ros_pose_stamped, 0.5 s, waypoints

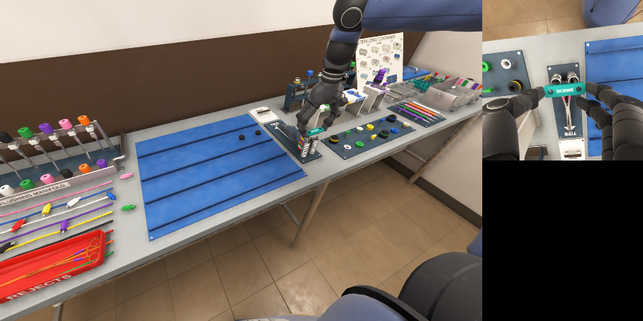R 643 -433 125, 1 0 -100, -3 100 0, 61, tips 0 -42 176, 15 48 178, -15 34 177. Base. Head -14 44. Camera 134 -28 538, 69 -17 -70, -24 -97 0
pose: {position: {x: 0.6426, y: -0.4334, z: 0.1248}, orientation: {x: -0.016, y: 1.000, z: 0.002, w: 0.004}}
gripper: {position: 0.0609}
thumb: {thumb_x: 0.0000, thumb_y: -0.0424, thumb_z: 0.1761}
index: {index_x: 0.0152, index_y: 0.0478, index_z: 0.1781}
middle: {middle_x: -0.0152, middle_y: 0.0343, middle_z: 0.1772}
base: {forward: 0.0000, left: 0.0000, turn_left: 0.000}
head: {pan: -0.246, tilt: 0.770}

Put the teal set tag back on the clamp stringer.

pose: {position: {x: 0.6426, y: -0.4334, z: 0.1228}, orientation: {x: -0.016, y: 1.000, z: 0.003, w: 0.002}}
gripper: {position: 0.0461}
thumb: {thumb_x: 0.0000, thumb_y: -0.0336, thumb_z: 0.1748}
index: {index_x: 0.0152, index_y: 0.0349, index_z: 0.1768}
middle: {middle_x: -0.0152, middle_y: 0.0340, middle_z: 0.1772}
base: {forward: 0.0000, left: 0.0001, turn_left: 0.000}
head: {pan: -0.244, tilt: 0.771}
